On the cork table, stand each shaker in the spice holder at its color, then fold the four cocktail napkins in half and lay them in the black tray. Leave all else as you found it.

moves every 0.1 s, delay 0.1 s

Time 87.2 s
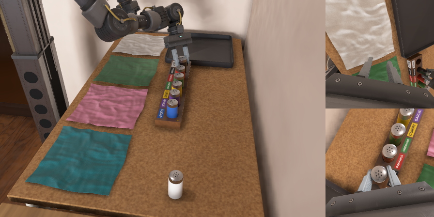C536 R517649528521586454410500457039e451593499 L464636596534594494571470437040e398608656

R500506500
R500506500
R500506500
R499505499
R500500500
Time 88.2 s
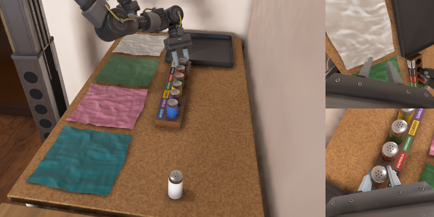C536 R517651528522586455410500457039e451593500 L464635596534594494571470437040e398608656

R499500499500500500513
hold
hold
hold
hold
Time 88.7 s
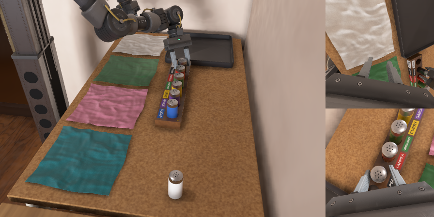C536 R517651528521586455410500457052e451593499 L464635596534594494571470437040e398608656

hold
R501489500
R501477500
R501465494
R499464486
R498474471500499500500
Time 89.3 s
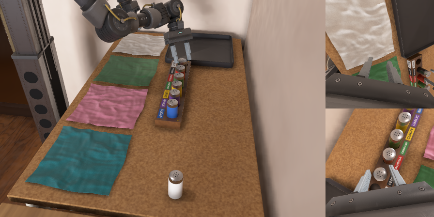C536 R517640526522586455410500457052e452592494 L464636596534594494571470437040e398608656

R497489459
R496499450500498500500
R496500449
R495500449499498500500
R495500450
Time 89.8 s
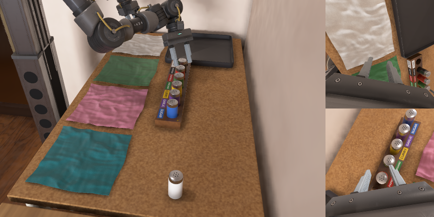C536 R516637504523587456411501455052e446595476 L464635596534594494571470437040e398608656

R496501450500498500500
R496500451
R496500450500498500500
R496500450499499500514
R496500450499499500500
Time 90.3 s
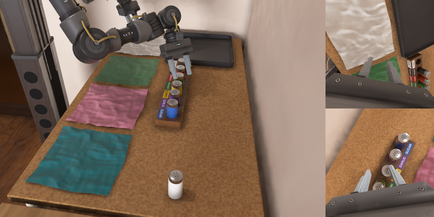C536 R514637481524587456412501452052e436597462 L464635596534594494571470437040e398608656

R496500451500499500500
R495500451500498500500
R495500450
R496500449499498500500
R496500450
